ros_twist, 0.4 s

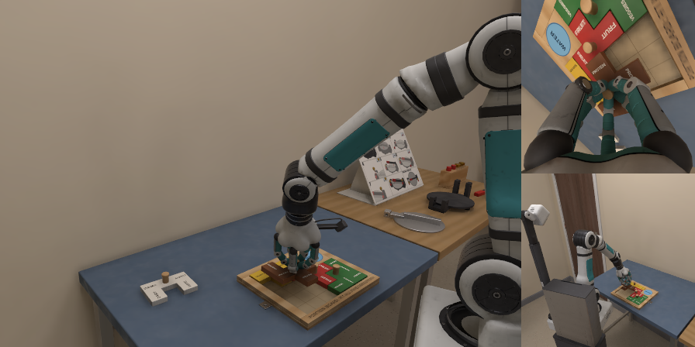R 453 -117 85, 11 -33 -94, 45 86 -25, 13, tips 0 -13 147, 12 -4 146, 9 13 146, -8 12 147, -14 -4 147. Base. Camera 177 674 561, 42 -86 -29, -90 -44 3

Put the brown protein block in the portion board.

twist: {linear: {x: 0.001, y: 0.002, z: -0.039}, angular: {x: 0.00, y: 0.00, z: 0.00}}
gripper: {position: 0.000}
thumb: {thumb_x: 0.000, thumb_y: 0.000, thumb_z: 0.000}
index: {index_x: 0.000, index_y: 0.000, index_z: 0.000}
middle: {middle_x: 0.000, middle_y: 0.000, middle_z: 0.000}
ring: {ring_x: 0.000, ring_y: 0.000, ring_z: 0.000}
little: {little_x: 0.000, little_y: 0.000, little_z: 0.000}
cmd_vel: {linear: {x: 0.000, y: 0.000}, angular: {z: 0.000}}
